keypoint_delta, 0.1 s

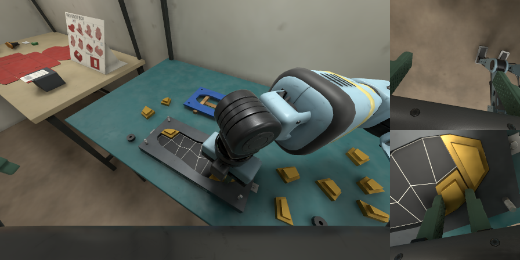R 72 348 125, 1 100 0, 74 0 -67, 28. L -452 264 107, 0 100 -1, 100 0 0, 110. Base. Head 0 52. Camera 390, 0 78 62, 100 0 0

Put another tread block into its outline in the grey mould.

R500500500509501490491501507 L500500500 B500500500
